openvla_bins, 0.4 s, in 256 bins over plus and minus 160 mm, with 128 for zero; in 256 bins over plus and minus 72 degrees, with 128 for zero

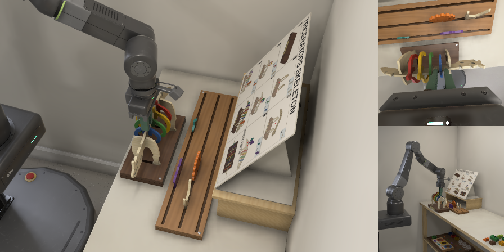R -112 -8 1197, -1 65 76, -25 73 -63, 16. Camera 1072, 0 -65 -76

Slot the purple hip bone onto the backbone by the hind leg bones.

134 124 113 129 138 141 37
